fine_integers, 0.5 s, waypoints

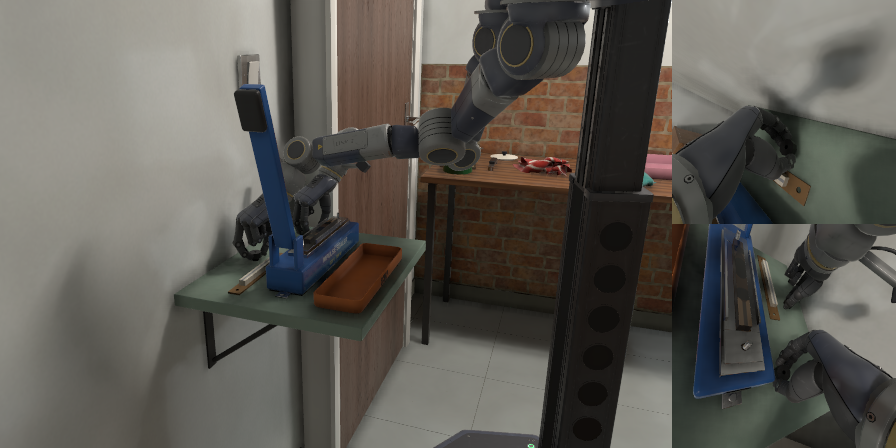R 505 -130 20, 0 1 -100, 76 65 0, 18, tips 14 31 124, 23 62 125, 6 66 125, -10 43 56, -22 42 51. L 611 17 21, 0 0 -100, -81 -58 0, 19, tips 15 -30 124, 24 -65 125, 6 -64 125, -10 -43 56, -22 -42 51. Base. Camera 275 1174 477, 13 -94 -31, -99 -13 -1
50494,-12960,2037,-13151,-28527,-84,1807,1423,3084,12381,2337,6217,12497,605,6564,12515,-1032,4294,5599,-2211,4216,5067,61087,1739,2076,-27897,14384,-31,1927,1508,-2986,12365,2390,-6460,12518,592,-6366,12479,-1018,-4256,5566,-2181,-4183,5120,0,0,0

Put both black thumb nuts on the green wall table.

50530,-12948,2047,-13142,-28515,-77,2685,1398,2554,12399,2360,6758,12484,605,7021,12496,-1067,4241,5584,-2139,4119,5141,61087,1739,3276,-27885,14416,-35,2773,1477,-2463,12392,2414,-6926,12514,598,-6838,12494,-961,-4127,5676,-2141,-4179,5125,-17,10,-1
